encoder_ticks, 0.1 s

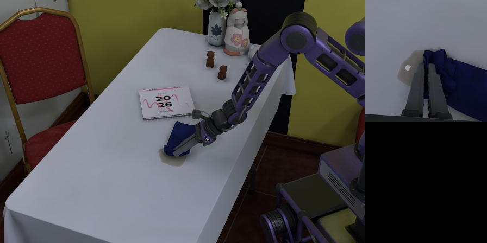R joints -51 48 -1 110 148 30 16, 377 524 772, 27 71 -65, 94 -35 0, 5. Torso joints 45. Camera -931 1037 2003, 73 -30 -62, -39 -92 -1
1468,2591,2037,3299,3734,2384,2235,5,45

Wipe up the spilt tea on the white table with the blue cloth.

1436,2587,2039,3313,3744,2386,2221,4,45
